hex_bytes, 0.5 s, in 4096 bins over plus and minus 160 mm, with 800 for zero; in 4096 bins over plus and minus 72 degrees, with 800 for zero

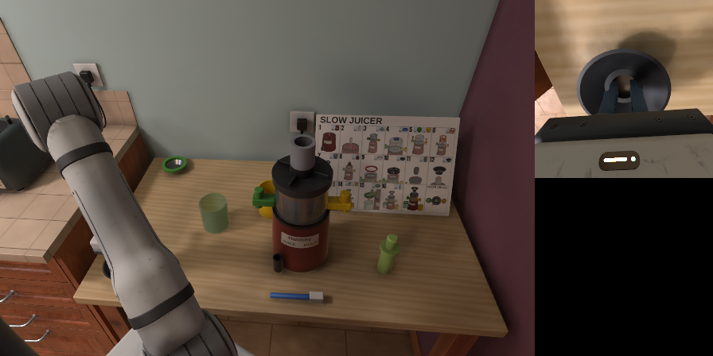R -415 792 589, 0 100 0, 99 0 -11, 17. Base. Camera 816, -2 64 77, 100 4 0

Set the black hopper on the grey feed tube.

817875618800800800D11800800800
